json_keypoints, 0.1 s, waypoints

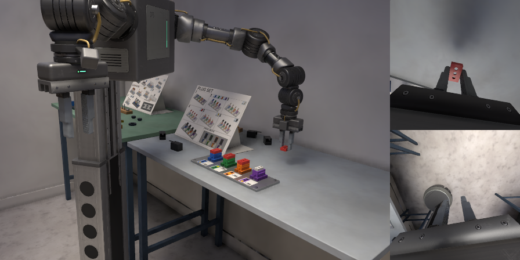R 201 -596 342, 0 1 -100, -44 -90 0, 28. L 592 248 91, 0 1 -100, 90 -44 0, 25. Base. Camera 557 -1112 503, -24 93 -26, 97 26 2
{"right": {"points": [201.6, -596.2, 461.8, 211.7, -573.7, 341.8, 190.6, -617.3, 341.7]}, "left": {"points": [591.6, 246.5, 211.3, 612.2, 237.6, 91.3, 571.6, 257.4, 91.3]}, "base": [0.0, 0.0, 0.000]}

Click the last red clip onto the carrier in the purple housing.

{"right": {"points": [201.7, -596.4, 461.7, 211.8, -573.8, 341.9, 191.0, -617.6, 341.6]}, "left": {"points": [543.6, 152.0, 209.9, 552.3, 147.2, 89.9, 534.1, 157.1, 89.9]}, "base": [-0.1, 0.0, -0.001]}
